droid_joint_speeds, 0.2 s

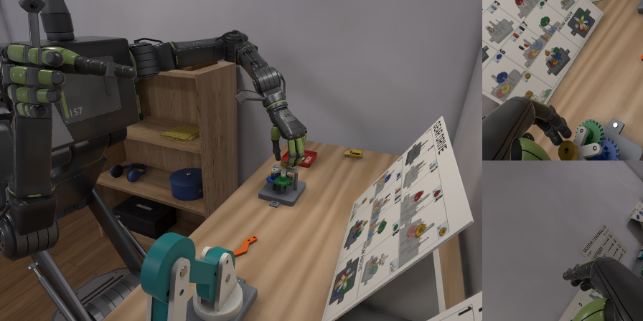R joints 41 11 -6 132 -17 -79 92, 538 -247 428, 95 32 -2, 32 -92 23, 96, tips 15 -12 123, 21 106 124, 4 106 125, -13 107 122, -28 104 102. L joints 102 67 -112 108 74 -45 29, 505 283 102, -1 0 -100, -94 34 1, 36, tips 14 -21 124, 24 -72 125, 6 -72 125, -10 -40 66, -22 -39 60. Torso joints 379. Base. Camera 878 -458 491, -52 74 -43, 82 57 -1

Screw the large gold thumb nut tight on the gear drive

[0.00, 0.00, 0.00, 0.00, 0.00, 0.00, 0.00, 0.00, 0.000, 0.000, 0.000, 0.000, 0.000, 0.000, 0.000, 0.000, 0.000, 0.000, 0.000, 0.000, 0.000, 0.000, 0.000, -0.09, -0.20, 0.12, 0.32, -1.07, -0.88, 2.23, 0.62, 0.000, 0.000, 0.000, 0.000, 0.000, 0.000, 0.000, 0.000, 0.000, 0.000, 0.000, 0.000, 0.000, 0.000, 0.000, 0.000, 0.000, 0.000, 0.00]
